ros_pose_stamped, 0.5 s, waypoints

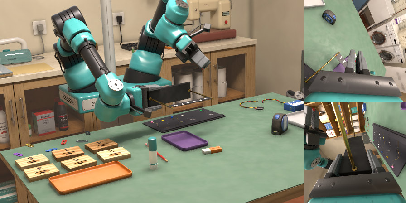R 699 -140 931, -7 100 -1, 0 -1 -100, 60. L 809 -8 1050, 79 26 -56, 57 -65 50, 7. Camera 2222 -937 1401, -86 44 -27, 47 88 -5
right_pose: {position: {x: 0.6987, y: -0.1402, z: 0.9308}, orientation: {x: -0.710, y: -0.024, z: 0.026, w: 0.704}}
right_gripper: {position: 0.0599}
left_pose: {position: {x: 0.8089, y: -0.0081, z: 1.0503}, orientation: {x: 0.781, y: 0.411, z: 0.464, w: 0.078}}
left_gripper: {position: 0.0073}

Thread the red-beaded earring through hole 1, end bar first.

right_pose: {position: {x: 0.6987, y: -0.1402, z: 0.9316}, orientation: {x: -0.706, y: -0.026, z: 0.025, w: 0.707}}
right_gripper: {position: 0.0499}
left_pose: {position: {x: 0.8091, y: -0.0083, z: 1.0141}, orientation: {x: 0.781, y: 0.410, z: 0.464, w: 0.077}}
left_gripper: {position: 0.0048}
